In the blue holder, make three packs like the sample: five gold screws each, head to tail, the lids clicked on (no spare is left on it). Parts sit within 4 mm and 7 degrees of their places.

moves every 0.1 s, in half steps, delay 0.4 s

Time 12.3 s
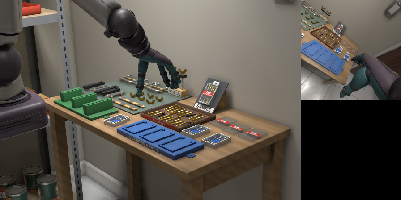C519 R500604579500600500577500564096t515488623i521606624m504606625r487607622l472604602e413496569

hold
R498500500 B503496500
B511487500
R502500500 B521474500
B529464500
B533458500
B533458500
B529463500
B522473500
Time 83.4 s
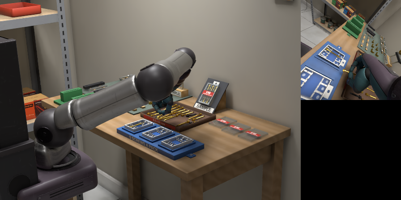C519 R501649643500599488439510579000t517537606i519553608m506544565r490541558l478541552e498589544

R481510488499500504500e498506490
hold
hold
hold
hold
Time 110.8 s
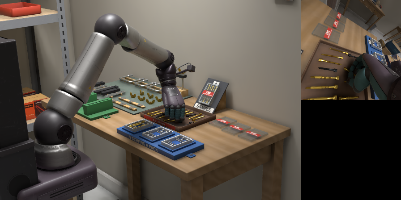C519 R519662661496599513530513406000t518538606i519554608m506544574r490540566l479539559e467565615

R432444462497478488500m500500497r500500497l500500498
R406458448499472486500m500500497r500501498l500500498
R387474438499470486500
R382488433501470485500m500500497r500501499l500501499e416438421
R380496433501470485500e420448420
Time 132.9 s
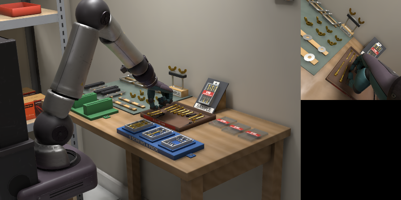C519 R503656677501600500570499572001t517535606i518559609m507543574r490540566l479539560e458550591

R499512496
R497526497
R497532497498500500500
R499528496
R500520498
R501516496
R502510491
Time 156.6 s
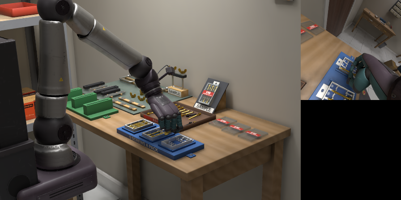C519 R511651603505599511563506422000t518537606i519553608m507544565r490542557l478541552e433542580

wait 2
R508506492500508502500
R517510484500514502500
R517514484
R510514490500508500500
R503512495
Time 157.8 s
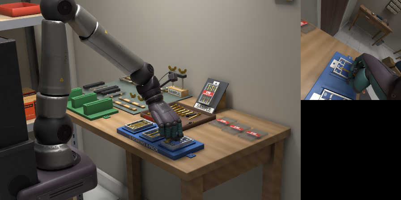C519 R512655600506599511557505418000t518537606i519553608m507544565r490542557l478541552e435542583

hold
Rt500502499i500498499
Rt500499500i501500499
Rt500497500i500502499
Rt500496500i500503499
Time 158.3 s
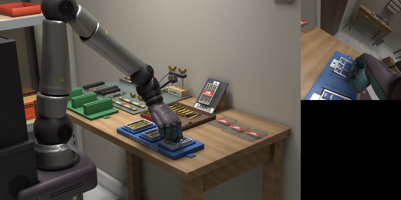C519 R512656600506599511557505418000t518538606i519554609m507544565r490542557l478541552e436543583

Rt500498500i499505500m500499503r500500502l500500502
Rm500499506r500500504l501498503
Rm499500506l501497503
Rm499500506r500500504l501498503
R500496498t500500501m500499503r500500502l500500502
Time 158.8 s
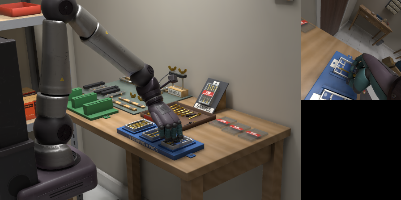C519 R512656600506599510557505418000t518535606i519556608m507544565r490542557l478541552e436543583

R500490498m500500502r500500502l500500502
R500484500m500501502r500500502
R500476500l501500502
R503474512m500500501r500499501
R509472531502498501500r500499501l500501501
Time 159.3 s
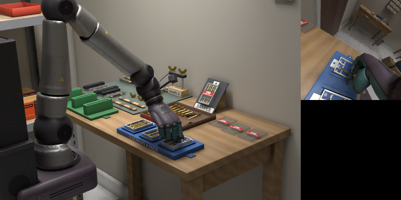C519 R512655600506599510557505418001t518535606i518559608m506543573r490542563l479539557e435542583

R520478559503496503500
R530486587501494506500r500499501
R536494611502492508500e553516553
R539498622502490508500r500499501
R539498626502490508500
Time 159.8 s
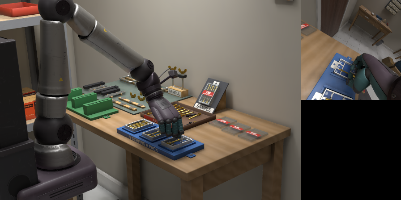C519 R513651603505599511558506418001t518535607i518559608m506543574r490541565l479539559e435542582

R539498626502490508500
R540500628502490508500
R541500626502490508500
R539500626502490508500
R539500626502490508500
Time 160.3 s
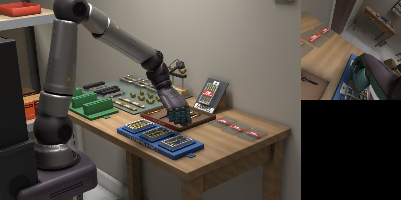C519 R520649626500599512562510422001t518535607i518559608m506543574r490540566l478539559e446547594

R539506624502490508500
R538516621502492508500
R533530599502492508500
R522544569501494506500
R513542538503494503500
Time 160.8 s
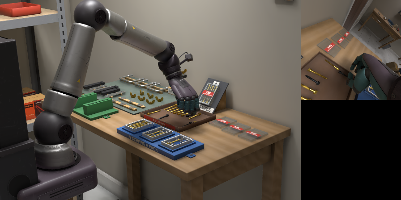C519 R529650652493599512566514426001t518535607i518559608m506543574r490540566l478539559e457556609

R506528517
hold
hold
hold
R500498498
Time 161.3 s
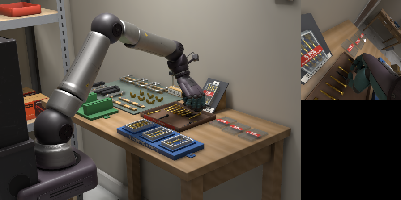C519 R534656669488599512569517430001t518535607i518559608m506543574r490540566l478539559e465567619

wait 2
R507506503497506497500
R512516506495510495500
R512522506
R507524503
R504520499498502499500e512514506
R501516498
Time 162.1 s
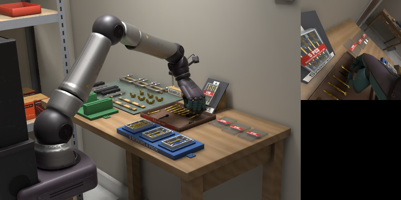C519 R535658669489599512569517429001t518535607i518559608m506543574r490540566l478539559e465568620

R501510498
R500504498
hold
Ri500499500
hold
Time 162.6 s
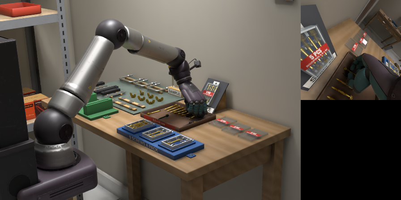C519 R536662670491599510566514427001t518535607i518559608m506543574r490540566l478539559e467571622

hold
Rt500504500i501495500
hold
Ri501495500
Rt500503500i500496500
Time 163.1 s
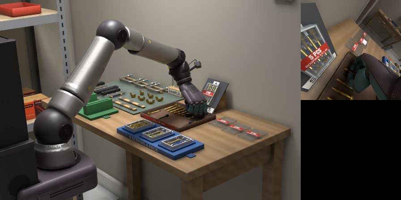C519 R536662670491599510566514427001t518535607i518559608m506543574r490540566l478539559e467571622

Rt500500499i500499499
Rt500503497i500497497m500500497r500500497l501500498
R498498499
R500490498t501504498i501496499m500500497r500500497l501500497
R500482498i501496499m500500497r500500497
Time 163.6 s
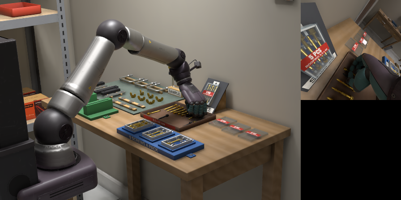C519 R536662670491599510567514427000t518538607i519554608m506543574r490540566l478539559e467571622

R500476498t500504498m500500497l500500498
R497470497m500500497r500500497l500500498
R491456490
R480444476501502498500m500500497r500501498l501501498
R458444452501502496500
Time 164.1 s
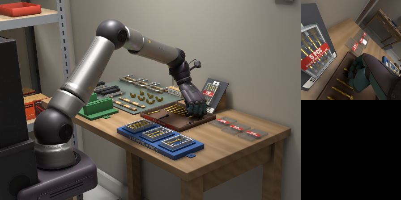C519 R536661670490599510567514427000t518538606i519553608m506543570r490540562l479539556e467571622

R439452430501504494500
R423468413499504494500m500501498r500501498l500501499
R416482404499504494500
R412492401499504494500
R411496399499504494500
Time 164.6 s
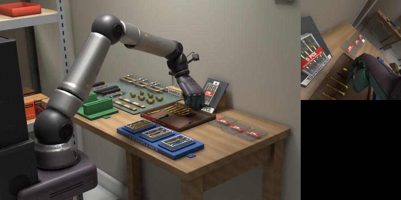C519 R532652666492599510566513426000t518538606i519554608m506543566r490541559l479540553e460562616

R411498399497506495500
R411500399497506495500
R412500401497504495500
R420504410499504494500
R436512427
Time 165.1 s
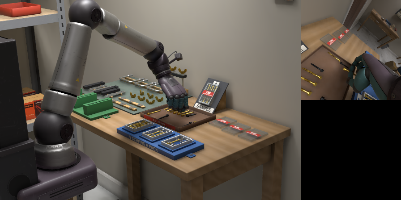C519 R515649647497599510565509424000t518538606i519554608m506544564r490541558l479541552e446549602

R455518447499504496500
R474516469
hold
hold
hold
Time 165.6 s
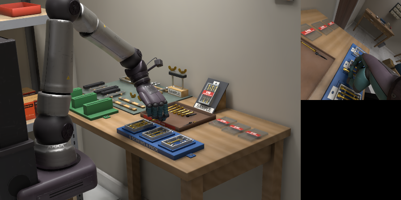C519 R499650629502600509563506422000t518538606i519554608m506544564r490541558l479541552e435543589

hold
hold
R500498498
hold
hold
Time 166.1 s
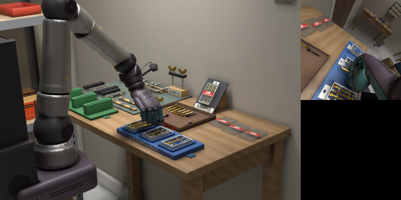C519 R497652627503600509562505422000t518538606i519554608m506544564r490541558l479541552e435543588

R508504490500502500500t500503499i500496497r499501500
R514510482500504500500
R514514482
R507516488
R503512495500502500500
R499510496
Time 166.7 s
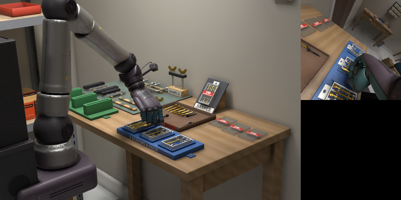C519 R497652626502600508561505421000t518538606i519554608m506544564r490542558l479541552e435543589

hold
R500502498
hold
hold
Rt500502499i500498499
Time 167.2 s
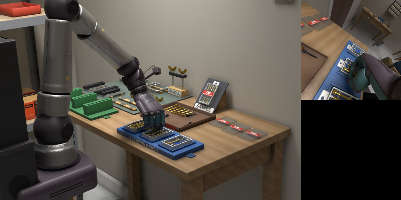C519 R499655625503600508560505420000t518538607i519553608m506544564r490542558l479541552e436544590

Rt499500500i500499500
Rt500498500i500502500
Rt500496500i499504500
hold
Rt500499500i499503500m500499503r500499503l500499502
Ri500502500m500499507r500499504l500500503
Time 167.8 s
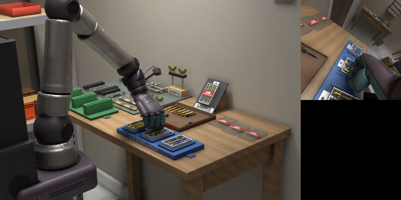C519 R499655625503600508560505420000t517538607i519553608m506544564r490542558l479541552e436544590

Rm500499507l500500503
Rm500498504r500500502l500500503
Rm500500502r500500502
R500496498m500500502r500500502
R500490498r500500502l500500501
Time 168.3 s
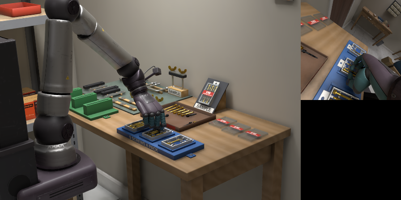C519 R499655625503600508560505420001t517535607i518558608m506543569r490541561l478541555e436544590

R500482498m500501502r500500502
R500476498r500500502
R506474507500492500500l501499501
R516474525498478500500r500499501
R534478550498456500500
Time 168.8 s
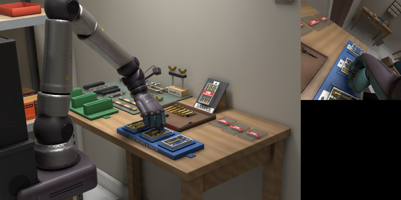C519 R499654625503600508560505420001t517535607i518559608m507543573r490541564l478541558e436544590

R550486575496434501500l500499501
R562494592496418501500
R567498604496408499500
R570498607495404497500l501500500e540514524
R570498607497404497500
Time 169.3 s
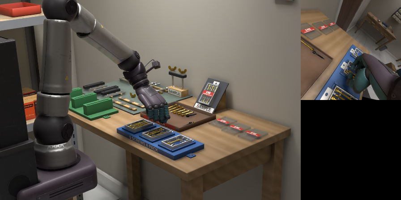C519 R503650631500600507575505434001t517535607i518559608m507543574r490540566l478539559e436544589

R570498607497404497500
R570498609499404496500
R568502607499404494500
R567512602499404494500
R557524585501412494500
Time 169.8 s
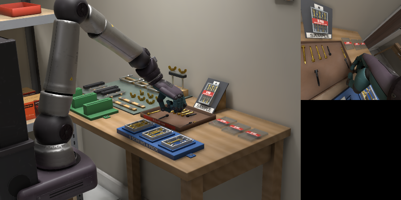C519 R517650653497600503600503492001t517535607i518559608m507543574r490540566l479539559e444547595

R543536560501426496500
R524536533503448495500
R511524514503470497500
R503510505
hold
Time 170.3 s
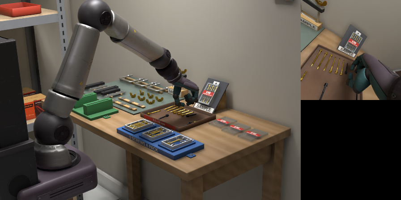C519 R529653672499600499585502553001t517535607i518559608m507543574r490540566l479539559e462553596

hold
hold
hold
hold
R499512496
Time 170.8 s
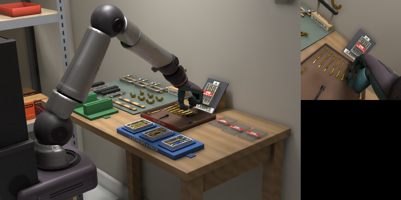C519 R531656674500600500577500564001t517535607i518559608m507543574r490540566l479539559e467556595

R497522497498502500500
R497528497
R500526498
R500520498
R501516498
R504510493
R512504489
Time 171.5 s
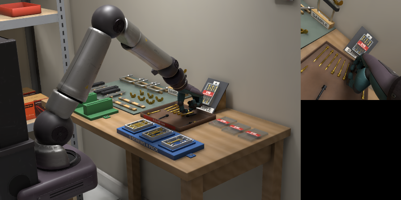C519 R531660674500600499578500563001t517535607i518559608m507543574r490540566l479539559e468557597

R516500482
R516498482
R516498480
R516498480
R511498485
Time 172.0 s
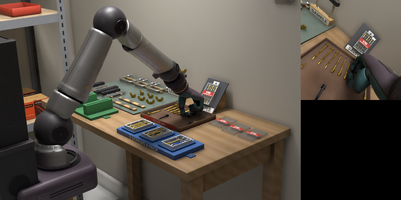C519 R532663673500600499578501563001t517535607i518559608m507543574r490540566l479539559e469558597

hold
R500494498
R498488500
R498482500
R498476500500502500500
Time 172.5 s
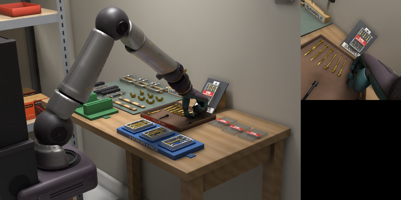C519 R535662669500600499578500563001t517535607i518559608m507543574r490540566l479539559e471558595

R496478501500516502500e483492508
R494482501499536502500e465490535
R489488505497564505500
R485490506497586507500
R481490508497602507500
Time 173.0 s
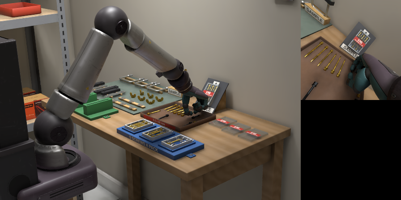C519 R535659670500600499579501561001t517535607i518559608m507543574r490540566l479539559e469557594

R478492509497608507500
R476494512500610508500
R476498510500610508500e488540573
R476498510502610510500e501546566
R477500507502606510500e510548559
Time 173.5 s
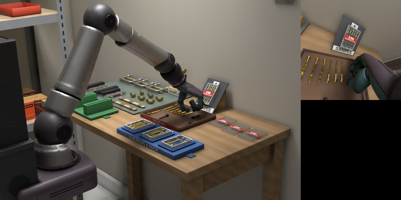C519 R532658671494600500599506509001t517535607i518559608m507543574r490540566l479539559e458557609

R481498504502592508500e512544551
R484500504503572505500e513536538
R490500500501546504500
hold
hold
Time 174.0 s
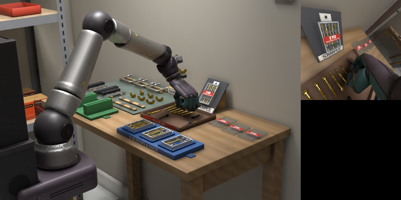C519 R527657674490599508579512440001t517535607i518559608m507543574r490540566l479539559e458565622

R498498499500502500500
R500498498
hold
hold
R509508504502500500500
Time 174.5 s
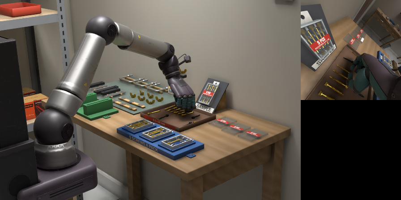C519 R526657674491599510565514425001t517535607i518559608m507543574r490540566l479539559e459568625

R514516509
R514522509
R510520506
R504518501
R501514498
R500510498
hold
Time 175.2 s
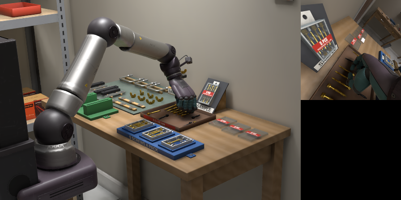C519 R528660676491599510565514425001t517535607i518559608m507543574r490540566l479539559e460571627

hold
hold
hold
Rt500500499
Rt500504499i500495500
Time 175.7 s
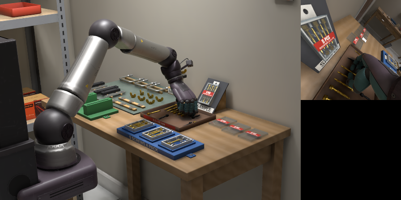C519 R528662676491599511565514425001t517535607i519559608m507543574r490540566l479539559e461571627

Rt500504500
Ri500495500
Rt500502500i500496500
Rt500499499i500498499
Rt501501498i501497498m500500498r500501498l500500498
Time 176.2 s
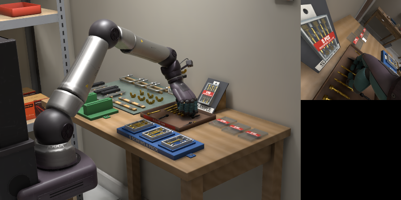C519 R528663676491599511565514425000t517537606i519556608m507543574r490540566l479539559e461571627

R500498498t501502498m500500497r500500497
R500488498t500504498i500497499m500500497r500500497l501500497
R501480496i500497499m500500497r500500497
R501474498m500500497r500500497l501501498
R500468492m500500497r500500497l500500498
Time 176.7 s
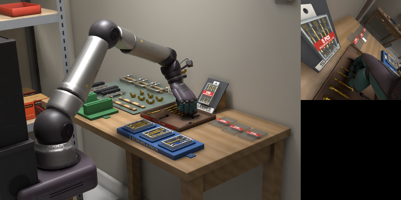C519 R528663676491599511565514425000t518537606i519553607m507543573r490540565l479539558e461571627

R496452482501500498500m500500497r500500497l500500498
R492440457
R484442422501502496500m500500497r500501498l500501498
R478454388501504494500
R473474367501504494500
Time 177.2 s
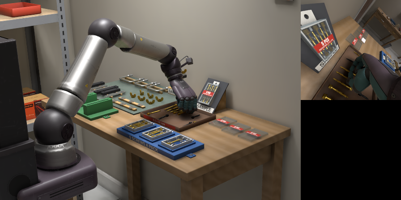C519 R528659676491599511565514425000t518538606i519553608m507544568r490540560l479539555e460569625

R471488357499504494500m500501499r500502499l500501499
R470496353499502494500
R470498353499502494500
R470498353500502492500
R470500353500504492500
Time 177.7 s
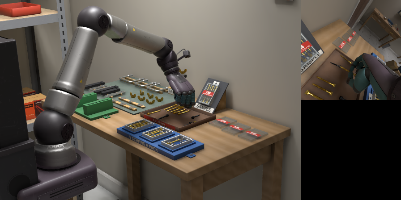C519 R524650658495599512564512424000t518538606i519553608m507544564r490541558l478540552e451555611

R470500353
R470500353499504494500
R471500355499502494500
R471504367499502494500
R475514393501502494500
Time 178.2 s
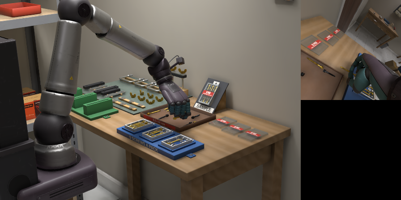C519 R519649628500599511563509423000t518538606i519553608m507545564r490542557l478541552e440546594

R482520424
R490518457
hold
hold
hold
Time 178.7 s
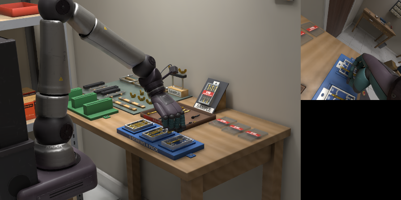C519 R513651602505599512562506422000t518538606i519553608m507545564r490542557l478541552e432542581

hold
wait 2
R508504492498500500500
R517508484
R517514484
R510514490
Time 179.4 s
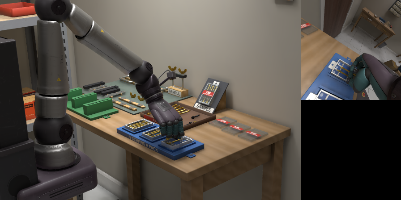C519 R513652598505599512562506422000t518538606i519553608m507545564r490542557l478541552e432542581

R505512495
R501510498
hold
hold
hold
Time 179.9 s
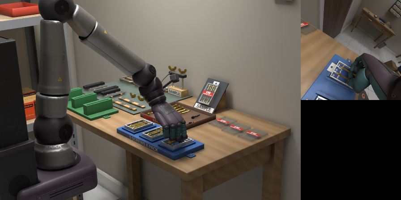C519 R515655596505599511562505422000t518538606i519553608m507545564r490542557l478541552e434542583

hold
Rt500502499i500498499
Rt501500500i500499500
Rt500498500i500502500
Rt500496500i500504500
hold
Rt500499500i500504500m500499504r500500502l500499503
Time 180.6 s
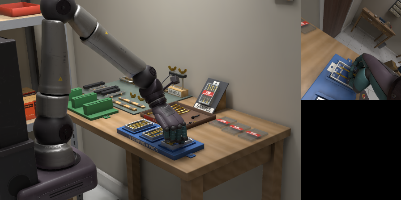C519 R515656596505599511562505422000t518538606i519553608m507545564r490542557l478541552e435542584

Ri499502500m500499507r500500504
Rm500499507r500499504
R500496498m499500505l501498503
R500490498r500500502
R500482498r500500502l501499502
